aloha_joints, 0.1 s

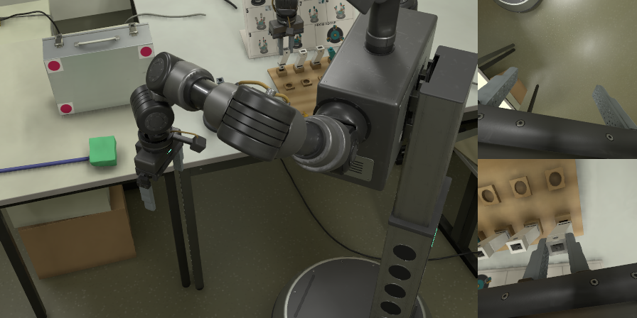R joints 83 62 -108 78 -66 2 155, 485 -548 112, 0 1 -100, 74 68 0, 26. L joints -3 135 12 122 -67 41 137, 359 455 483, 0 0 -100, 0 100 0, 110. Torso joints 773. Base. Camera -198 1213 1494, 31 -63 -71, -91 -42 -3
[-0.058, 2.360, 0.216, 2.131, -1.170, 0.708, 2.395, 1.00, 1.445, 1.075, -1.881, 1.365, -1.147, 0.030, 2.704, 0.23, 0.773, 0.000, 0.000, 0.000]

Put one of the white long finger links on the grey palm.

[-0.061, 2.359, 0.215, 2.130, -1.168, 0.706, 2.395, 1.00, 1.522, 1.073, -1.880, 1.433, -1.222, 0.030, 2.621, 0.00, 0.774, 0.000, 0.000, 0.000]
